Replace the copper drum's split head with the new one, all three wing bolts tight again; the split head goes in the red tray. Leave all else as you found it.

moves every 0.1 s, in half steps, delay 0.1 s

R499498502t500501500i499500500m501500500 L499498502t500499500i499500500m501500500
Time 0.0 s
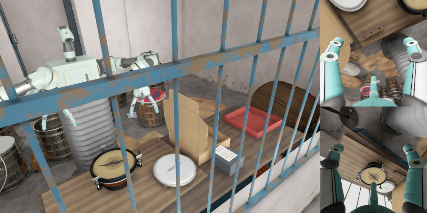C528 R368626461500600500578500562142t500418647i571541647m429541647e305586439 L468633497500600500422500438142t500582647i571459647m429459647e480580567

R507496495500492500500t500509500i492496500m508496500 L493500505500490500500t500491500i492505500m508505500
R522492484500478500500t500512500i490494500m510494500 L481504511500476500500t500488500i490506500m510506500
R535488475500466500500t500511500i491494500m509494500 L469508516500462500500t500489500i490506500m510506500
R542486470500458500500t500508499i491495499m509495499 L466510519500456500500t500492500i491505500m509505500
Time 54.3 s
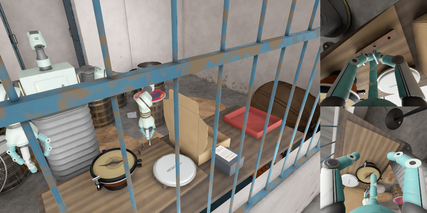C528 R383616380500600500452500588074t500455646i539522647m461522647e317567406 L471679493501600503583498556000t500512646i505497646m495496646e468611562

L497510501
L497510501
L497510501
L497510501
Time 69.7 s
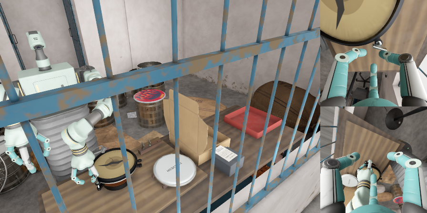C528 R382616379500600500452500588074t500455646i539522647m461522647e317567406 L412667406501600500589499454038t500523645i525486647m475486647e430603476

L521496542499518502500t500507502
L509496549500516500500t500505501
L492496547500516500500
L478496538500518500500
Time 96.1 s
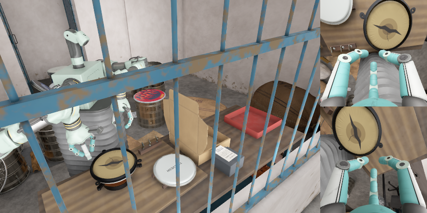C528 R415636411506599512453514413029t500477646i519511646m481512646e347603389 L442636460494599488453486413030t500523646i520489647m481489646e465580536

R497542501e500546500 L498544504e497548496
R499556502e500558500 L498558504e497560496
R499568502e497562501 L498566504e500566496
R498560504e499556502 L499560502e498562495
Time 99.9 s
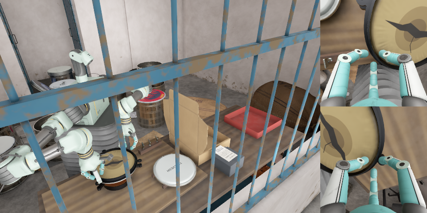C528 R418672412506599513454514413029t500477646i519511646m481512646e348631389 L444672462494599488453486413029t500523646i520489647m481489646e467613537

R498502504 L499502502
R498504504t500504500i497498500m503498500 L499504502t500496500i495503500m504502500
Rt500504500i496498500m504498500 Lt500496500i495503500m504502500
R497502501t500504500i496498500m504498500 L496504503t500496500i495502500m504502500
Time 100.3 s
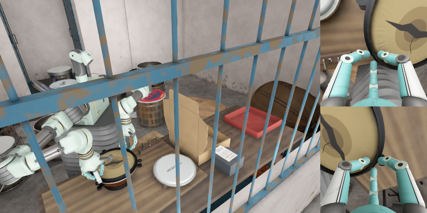C528 R418673412506599512454514412020t500483646i516509646m484509646e348631389 L444673462494599488453486413019t500518646i515491647m485491647e467613537

Rt500504500m504498500 L498504504t500496500i499500499m504502500
Rt500504500i497498500m504498500 Lt500495500i500500499m504503500
Rt500505500i497498500m504498500 Lt500495500m504503500
Rt500505500i496498500m504497500 Lt500495500m504503500
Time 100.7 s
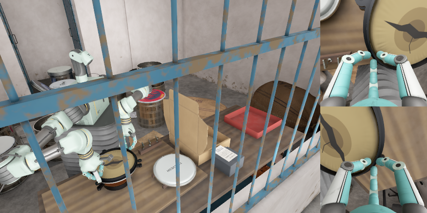C528 R418672412507599513454514413012t500486647i512507646m489507647e348631389 L444672462494599487453485413014t500516647i514491646m490494647e467613537

Rt500505500i496498500m504497500 Lt500494499m505503500
Rt500506500i496498500m502498500 Lt500493499m505502500
Rt500506500i500499500m499500500 Lm505503500
Rt500507499i501500500 Lt500494499m500500499
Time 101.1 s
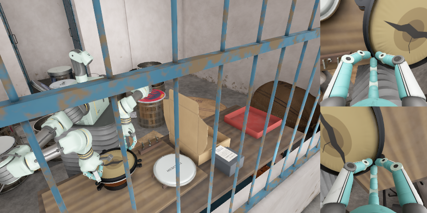C528 R418672412507599513454515413007t500489648i510507647m490507647e348631389 L444672462493599487453485413009t500513647i514491646m494496648e467613537

Rt500504498i499498499m502498499 Lt500493497i493505497m508505495
Rt500513493i485490491m516490491 Lt500482489i480512487m520513483
Rt500522485i473483479m528483479 Lt500473481i470518476m530519472
Rt500529479i468480470m533480469 Lt500472480i472516475m529519471
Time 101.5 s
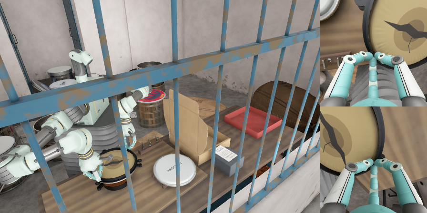C528 R418672412507599513454515413000t500491647i505505645m494505646e348631389 L444672462493599487453485413000t500511646i508496643m498496645e467614537

Lt500473481i473515477m529519470
R499498502i471481472 L500500504
R499488502 L500490504
R497472501 L500476504
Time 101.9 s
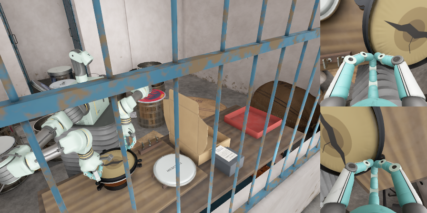C528 R418672412506599513454514412000t500491646i504505644m494505645e348631389 L444672462494599488453486413000t500510646i507496643m498496645e467613537

R497452501 L500454504
R496430503 L497432505
R496414503m530481471e529482492 L499414506
R514412503500496500500t500523483e549478487 L505414507500496500500t500479485i474514478m529518471
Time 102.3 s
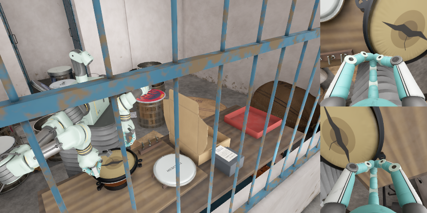C528 R418663412506599512454514412000t500495644i504504644m494503645e350628388 L444663462494599488453486413000t500506643i507497642m498497644e466607538

R543424499500490500500 L522424509500488500500
R558448500500486500500t500500502i500498502m501499502 L530448511500486500500t500502503i502498504m499501502
R544472502500488500500 L525472508500488500500
Rt500501502m502498501 Lt500500503i501498504
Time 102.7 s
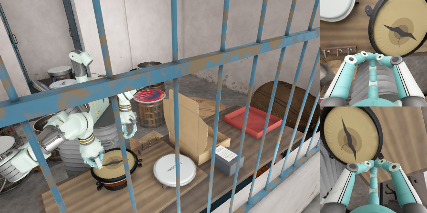C528 R425653412505599513459514410000t500493647i506504647m493504647e361623386 L448653463494599488459486410000t500508646i509496645m496496647e465600540

Rt500507496i492494495m510494494 Lt500496501i497500502
Rt500511494i488492492m514492491 Li496501500
R496500503t500508496i492494495m510494494 L496500503t500505499i501498499m494498499
R495508502500502500500t500501498i498498497m503498497 L497508501500502500500t500514499i509494499m487495499
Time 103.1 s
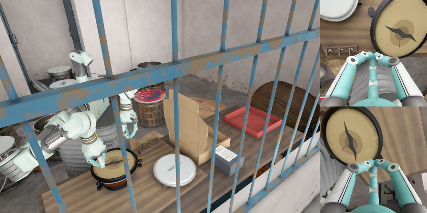C528 R425653412506599513460514409000t500493647i505504647m494504647e361623386 L448653463495599488460487409001t500508648i509495647m494495648e465600540

R489518503t500491499i508504499m493504499 L496520500t500515499i511493499m486494499
R483528503500504500500t500484499i514508500m487508499 L492528498500504500500
R479534501500506500500t500486500i513507501 L490532497500506500500
R478536500498506499500 L488534496
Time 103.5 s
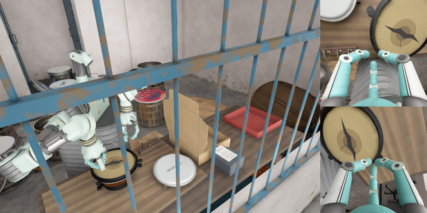C528 R423658412506599513458514410025t500479646i517510646m483510646e358625386 L447658463494599488458487410029t500522647i519489646m481489646e465603539

R479536501498506499500 L490536497498506499500
R479534501498506499500 L490536497498506499500
R479534501500506500500 L490534497
R484534501 L490534497500504500500
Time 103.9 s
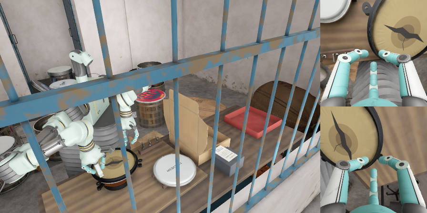C528 R420664411506599512455514412029t500477646i520511647m480511646e352628388 L446665462494599488455486412029t500523647i520488646m481489647e466607538

R487532500 L492532498500504500500
R492528503 L495526502
R495522502 L498522504
R498520504500502500500 L498520504
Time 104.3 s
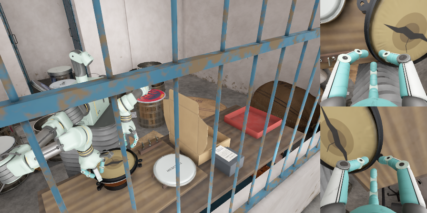C528 R419669411506599512455514412029t500477646i520511647m480511646e349629388 L445669461494599488454486412029t500523647i520488646m481489647e466610537

R499516502 L499518502
hold
hold
hold
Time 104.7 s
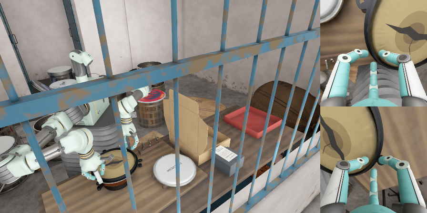C528 R419672411506599512454514412029t500477646i520511647m480511646e348629389 L445672461494599488454486412029t500523647i520488646m481489647e466612537

R499498502i499499500 L498498504t500499500m501500500
R499500502t500505500i495497500m503498500 L498500504t500494500i496502500m504503500
R499502502e504508500 L498502504
R498504504i495497500m503498500 L499504502t500494500i496502500m504503500
Rt500505500i495497499m504498500 L499504502t500494500i496503500m505502500
Rt500505500i495497500 Lt500495500i496503500m505502500
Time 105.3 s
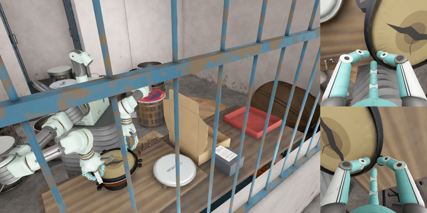C528 R419673411507599512454514412019t500483646i514508646m484509646e349630389 L445672461494599488454486412018t500516647i516491646m485492647e466612537

R497500501i496498500m504498500 Lt500494500i496503500m505502500
Rt500505500i496498500m504498500 Lt500494499i496503500m505503500
Rt500505500i495498500m504498500 Lt500494499i496502500m505503500
Rt500505500i496498500m504498500 Lt500494499i496502500m505503500
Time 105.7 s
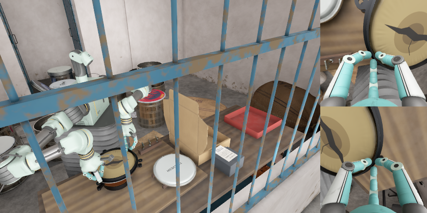C528 R419672412507599513454514412009t500487647i509505647m488507646e349630389 L445672461493599487454486413008t500511647i511494647m490494647e466613537

Rt500500499i496498500m504498500 Lt500499500i495502500m501501500
Rt500500499i495497500m504498500 Lt500499499i495503500
Ri500499499m504497500 Lt500493496i494504496m508506495
Rm504497500 Lt500482490i482512486m522514485
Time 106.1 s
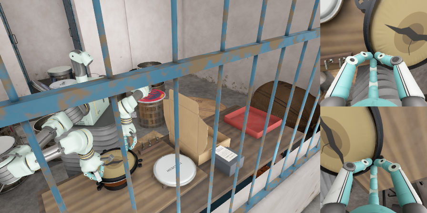C528 R419672411507599513454514412004t500486647i506504647m491505647e348631389 L445672461493599487454486413004t500511647i507495647m492495647e466613537

Rm505497500 Lt500472482i472518474m532519472
Rt500506498i492495496m507496496 Lt500470479i469519470m532520468
Rt500517491i478487485m519489485 Lt500471480m531520469
Rt500526483i468482472m529482471
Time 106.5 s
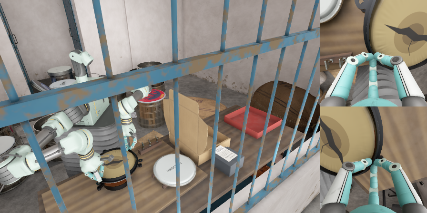C528 R419672411507599513454514412001t500488646i506503646m494503647e348631389 L445672461494599487454486412000t500509646i506495646m496496645e466613537

Rt500527481i466481468m532482468
Rm531482469 L498502504
R499498502 L498500504
R499496502 L498498504
R499494502 L498496504
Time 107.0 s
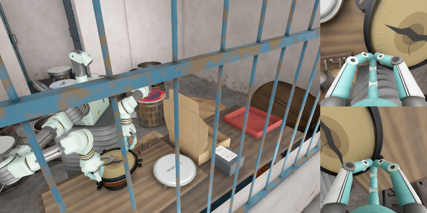C528 R419673411506599512454514412000t500489645i504503645m495503646e349630389 L445672461494599488454486412000t500509646i506495646m496496645e466612537

R499490502 L498494504
R498488504 L498490504
R498486504 L498488504
R496484503 L498484504
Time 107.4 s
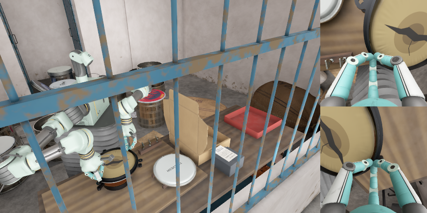C528 R419672411506599512454513412000t500489645i504503646m495503646e349630389 L445672461494599488454487412000t500509646i506495646m496496645e466612537

R497482501 L498484504
R497482501 L498482504
R499486502
hold
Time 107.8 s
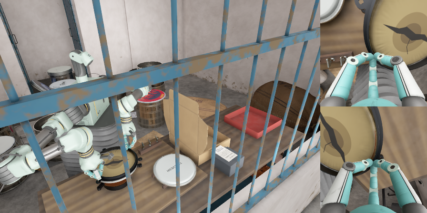C528 R419670411506599512454514412000t500489645i504503646m495503646e349630388 L445670461494599488454487412000t500509646i506495646m496496645e466610537

hold
hold
L498494504
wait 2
R496476503 L498478504
R497456501 L498458504
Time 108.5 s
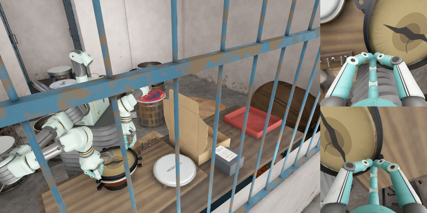C528 R419668411506599512454514412000t500489645i504503646m495503646e350629388 L445668461494599488454487412000t500509646i506495646m496496645e466610537

R501438503 L501438503
R508432502501498498500 L504432505498498499500
R528440503500492500500 L516440508500492500500
R549454500500486500500 L528456512500486500500
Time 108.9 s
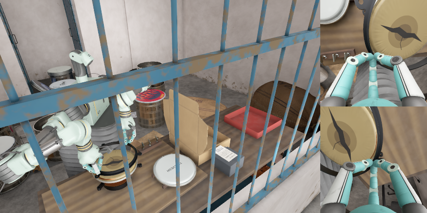C528 R420659411507599512455514412000t500489645i504503646m495503646e354626387 L446659462494599488455487412000t500509646i506495646m496496645e465603538

R569474501500482500500 L537476516499482502500
R579490500500480500500 L541490516497480501500e512510515
R580500501500480500500 L543500517498480499500e513514518
R580500501501478498500 L541504516498480499500
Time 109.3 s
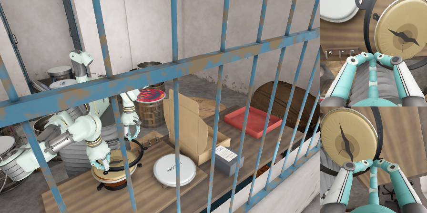C528 R433657411504599512465513407000t500489645i504503646m495503646e367621385 L453657464495599487465486407000t500509646i506495646m496496645e467603541

R580500502501480498500 L539504516500480500500
R581500503501480498500 L539502516500480500500
R581502503500480500500 L542502515500480500500
R581502503501478498500e580476510 L542502515498478499500
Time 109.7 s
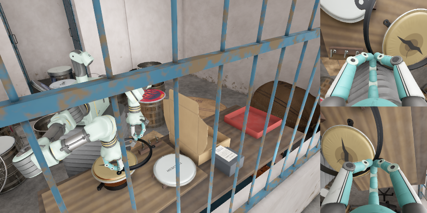C528 R449658411503599513478513403000t500489645i504503646m495503646e380618385 L461658466497599487478487403000t500509646i506495646m496496645e468604544

R580502505501480498500e575476511 L541502512498478499500
R580502505501480498500 L541502512498480499500
R580502505501480498500 L541502512498480499500
R580502507500480500500 L539502511500480500500
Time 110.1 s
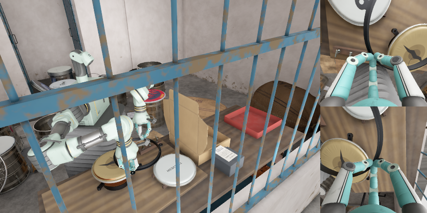C528 R461659411501599514488514402000t500489645i504503646m495503646e393614387 L468659467499599486488486402000t500509646i506495646m496495645e470605546

R581502508500480500500 L539504511500480500500
R581502508501480498500 L540504509500480500500
R581502508501480498500 L540504509498480499500
R579502509501480498500 L538502508498480499500
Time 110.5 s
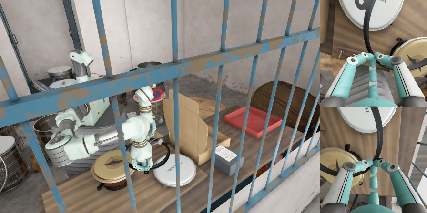C528 R476661412500599514500514401000t500489645i504503646m495503646e407612391 L475661468500599487500487401000t500509646i506495646m496495645e470605547

R580500510500480500500 L538502508498480499500
R580502511500480500500 L538502508498480499500
R580502511500480500500 L541502507498480499500
R580502511501480498500 L541502507498480499500
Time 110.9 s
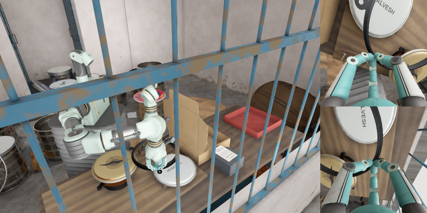C528 R490662413498599514512514402000t500489645i504503646m495503646e420610398 L482662469502599487512486402000t500509646i506495646m496495645e470606547

R580502511501480498500 L540504505498480499500
R579506513499480497500 L538508504500480500500
R571520511498482499500 L534522504500482500500
R557536511500484500500 L529536504500484500500
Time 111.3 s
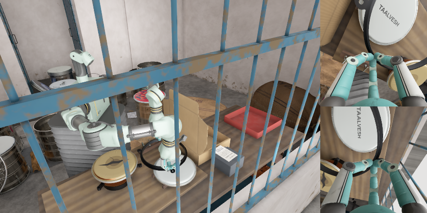C528 R505665415496599513525513404000t500489645i504503646m495503646e434609408 L491665469503599487525487404000t500509646i506495646m496496645e470608545

R537550507500490500500 L518550505498490499500
R518556505 L507558504
R504556502 L500556504
R496550503 L496550503
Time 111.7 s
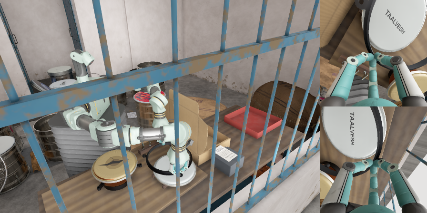C528 R509674415496599513528514405000t500489645i504503646m495503646e440615413 L493674469504599487528486405000t500509646i506495646m496496645e471614545

R496532503 L496532503
hold
L495502504
hold
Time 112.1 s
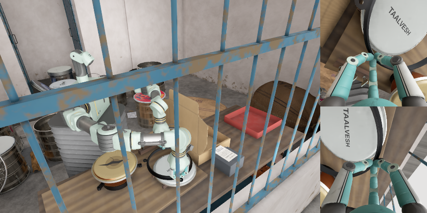C528 R509679415496599513528513405000t500489645i504503646m495503646e440617413 L493678469504599487528486405000t500509646i506495646m496496645e471617545

hold
hold
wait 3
R505502503 L506502505
R515510505 L517510506
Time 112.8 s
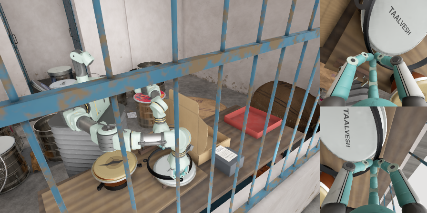C528 R509679415496599513528513405000t500489645i504503646m495503646e440617413 L493679469504599487528486405000t500509646i506495646m496496645e471618545

R525518508 L527518509
R527522509500498500500 L529522510
R525524508 L524524510
R517526506 L516526508
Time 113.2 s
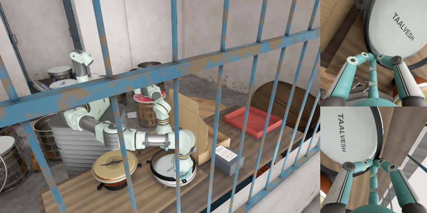C528 R514683416496599513529513405000t500489645i504503646m495503646e446620419 L498683470504599487528486405000t500509646i506495646m496496645e471620544

R507522504 L508524506
R499520502 L502522505
R495518502 L500520504
R495516502 L497518505
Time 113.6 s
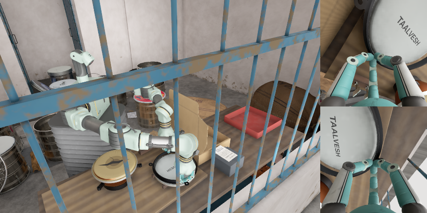C528 R516688416496599513529513405000t500489645i504502646m495503646e448623422 L499688470504599487528486405000t500509646i506495646m496496645e471624544

R494510504 L497512505
hold
R492496503
hold
